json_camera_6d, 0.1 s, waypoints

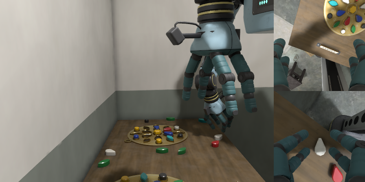R 359 148 1014, 39 85 36, 54 11 -84, 36, tips 19 -26 131, 19 26 131, -19 26 131, -19 -26 131. L 140 14 429, 4 99 16, -33 -13 93, 112, tips 19 66 131, 19 -66 131, -19 -66 131, -19 66 131. Base. Camera 374, -4 -99 -15
{"right": {"position": [0.359, 0.148, 1.014], "rotation": [0.747, -0.519, 0.416, 0.539, 0.106, -0.836], "gripper": 0.036, "thumb": [0.019, -0.026, 0.131], "index": [0.019, 0.026, 0.131], "middle": [-0.019, 0.026, 0.131], "ring": [-0.019, -0.026, 0.131]}, "left": {"position": [0.140, 0.014, 0.429], "rotation": [-0.942, 0.089, -0.325, -0.334, -0.134, 0.933], "gripper": 0.112, "thumb": [0.019, 0.066, 0.131], "index": [0.019, -0.066, 0.131], "middle": [-0.019, -0.066, 0.131], "ring": [-0.019, 0.066, 0.131]}, "base": [0.000, 0.000, 0.000]}

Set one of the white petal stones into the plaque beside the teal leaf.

{"right": {"position": [0.360, 0.150, 1.014], "rotation": [0.744, -0.520, 0.420, 0.542, 0.104, -0.834], "gripper": 0.035, "thumb": [0.019, -0.026, 0.131], "index": [0.019, 0.026, 0.131], "middle": [-0.019, 0.025, 0.131], "ring": [-0.019, -0.026, 0.131]}, "left": {"position": [0.141, 0.014, 0.428], "rotation": [-0.942, 0.088, -0.325, -0.334, -0.134, 0.933], "gripper": 0.112, "thumb": [0.019, 0.066, 0.131], "index": [0.019, -0.066, 0.131], "middle": [-0.019, -0.066, 0.131], "ring": [-0.019, 0.066, 0.131]}, "base": [0.000, 0.000, 0.000]}
